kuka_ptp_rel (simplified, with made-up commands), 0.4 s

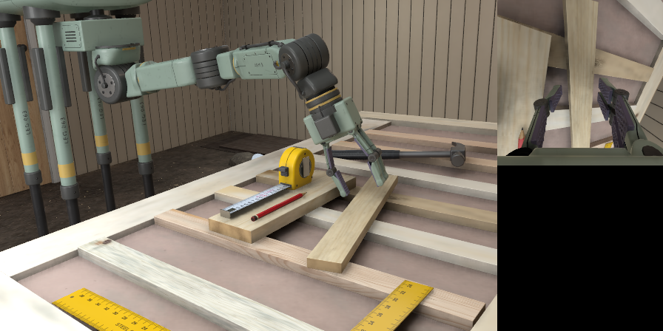R joints -9 98 93 32 -82 -75 51, 1028 -62 85, 41 11 -91, 88 23 43, 62. Torso joints 571. Camera 1464 -842 385, -64 71 -28, 75 66 -6

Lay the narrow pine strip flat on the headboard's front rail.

PTP_REL {A1 4.59, A2 -2.53, A3 -0.58, A4 -9.78, A5 0.56, A6 2.21, A7 4.85}
GRIP(36.0)
